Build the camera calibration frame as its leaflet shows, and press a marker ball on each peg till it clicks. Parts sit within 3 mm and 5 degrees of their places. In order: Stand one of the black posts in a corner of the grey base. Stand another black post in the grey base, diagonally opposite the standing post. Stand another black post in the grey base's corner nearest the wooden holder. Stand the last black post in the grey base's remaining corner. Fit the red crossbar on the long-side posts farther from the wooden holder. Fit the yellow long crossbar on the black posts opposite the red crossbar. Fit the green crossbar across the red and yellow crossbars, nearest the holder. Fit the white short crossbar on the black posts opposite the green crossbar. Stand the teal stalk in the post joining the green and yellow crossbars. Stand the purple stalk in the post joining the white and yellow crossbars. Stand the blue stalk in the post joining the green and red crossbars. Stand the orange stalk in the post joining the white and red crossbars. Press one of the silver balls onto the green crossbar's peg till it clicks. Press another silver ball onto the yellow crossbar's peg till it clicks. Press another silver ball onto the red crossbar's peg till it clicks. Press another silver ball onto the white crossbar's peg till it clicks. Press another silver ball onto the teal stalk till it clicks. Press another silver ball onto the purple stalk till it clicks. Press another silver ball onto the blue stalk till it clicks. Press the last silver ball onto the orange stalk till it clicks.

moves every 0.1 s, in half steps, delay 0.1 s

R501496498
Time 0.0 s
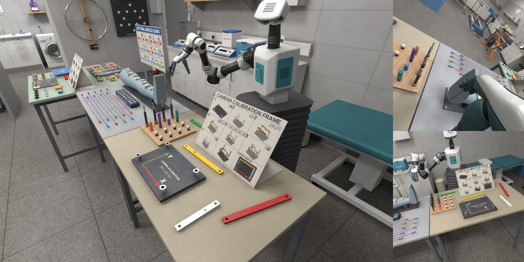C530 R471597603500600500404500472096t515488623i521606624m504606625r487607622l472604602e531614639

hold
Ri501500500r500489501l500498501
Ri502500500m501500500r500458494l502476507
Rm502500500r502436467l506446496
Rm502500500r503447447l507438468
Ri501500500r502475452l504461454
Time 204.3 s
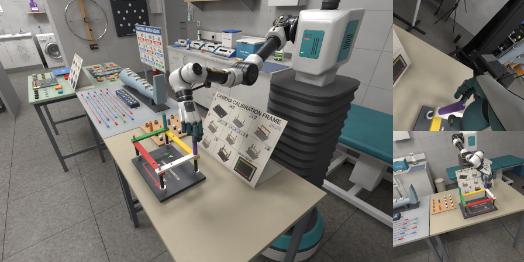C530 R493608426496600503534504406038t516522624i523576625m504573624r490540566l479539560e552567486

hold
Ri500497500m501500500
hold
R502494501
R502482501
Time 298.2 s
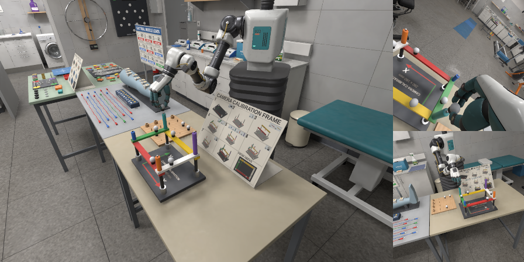C530 R457598479500600500418500443016t516531624i524561626m506561625r490541560l479540554e513597546

R504506501
R504508501
R504508501i498492497r500501498l500501498
R502508501
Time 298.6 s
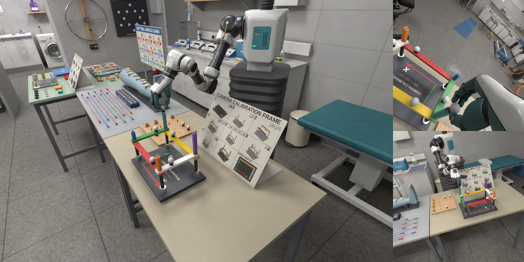C530 R457600479500600500418500443016t516531624i524561626m507561625r490542558l478541553e513598547

R502506501
R502502501
hold
hold
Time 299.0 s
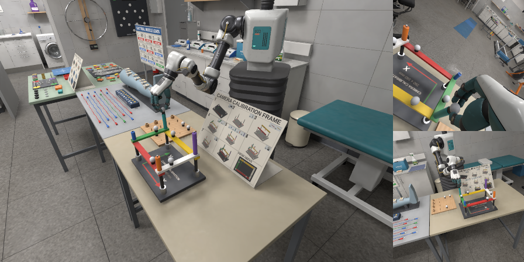C530 R457602479500600500418500443016t516530624i524561625m507561625r490543556l478542551e514599548

R502498501t502517495i498490497m499493497
R502500501t503527490i497486495m499488495
R502504501t503530488i497484494m499487494
R504504499i497483494m499486494
R504508499
R502510500502498500500
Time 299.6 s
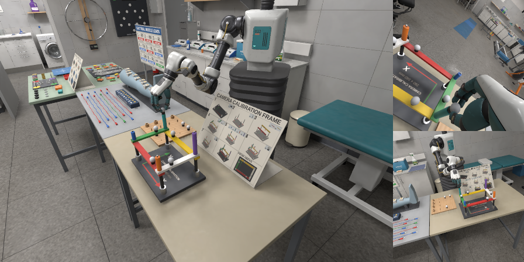C530 R457602479499600500418499443014t516532624i523561625m506560625r490543556l478542551e514599548

R502514501
R502516501502500500500
R502520501
R502522501
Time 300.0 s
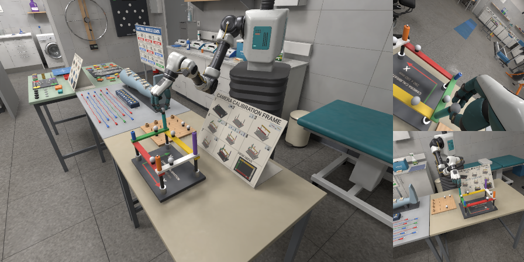C530 R457602479499600499418499442014t515532624i523561626m505560625r490543556l478542551e514599548

R502522501
R502522501
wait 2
R502516500t501516495i499491497m500493497
R502510500t500499500i500499500m500499500
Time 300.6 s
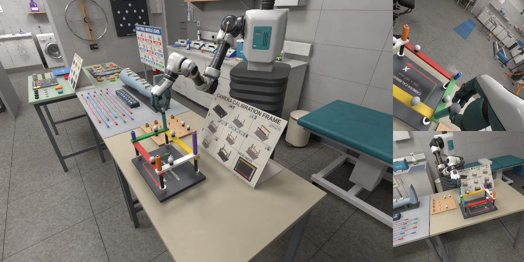C530 R457603479498600499418498443014t515532624i523561626m505560625r490543556l478542551e514599549

R502506500t500498500i500502500m500502500
R504502501t500496500i500505500m500504500
R504496501t500491500i500512500m500512500r500499502l500499501
R504488501t500482500i500519499m501519500r500497503l500500503
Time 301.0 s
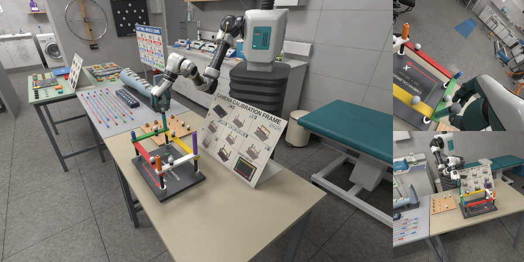C530 R457604479500600500418500443019t515528624i523563626m505562625r490543556l478542551e514599549

R504478499t500487500i500514500m501515500r500498506l500499503
R504468499l501498506
R504452499r500500503
R502448508r500500502l500500503
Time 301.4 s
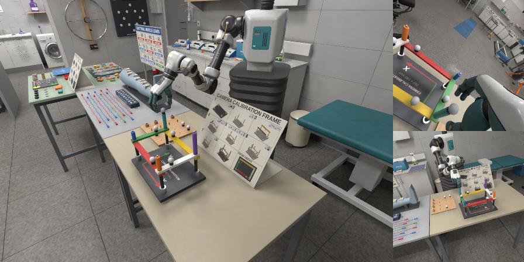C530 R457600479499600500418500443051t515514624i523580626m506579625r490540561l478541555e514598547

R498466535r500500502l500500502
R496498567m501500500r500500502
R493534590r500500502
R493554597r500500502
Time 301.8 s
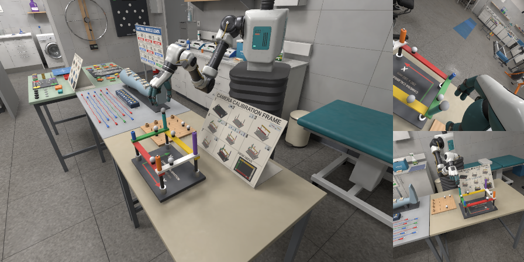C530 R456595485499600500418500443052t515513624i523580626m506580625r490540564l478540559e509597552

R497566596l501500501
R506568591
R516572589501500498500
R525572584
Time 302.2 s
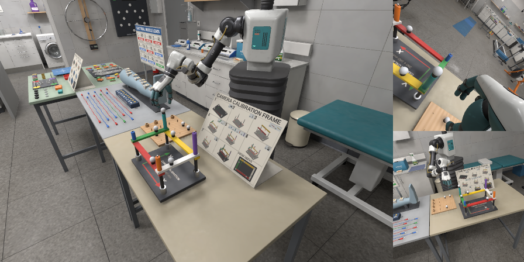C530 R455607504499600500418499443052t515513624i523580626m507579625r490540566l479539559e501596585

R535574584
R542574580
R552572576
R555570573
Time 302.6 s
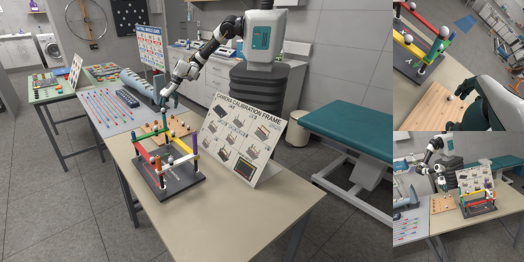C530 R461622520500600501418501443052t515513624i523580626m507579625r490540566l479539560e497583613

R556570567
R551566557
R540558544501500498500
R528548528
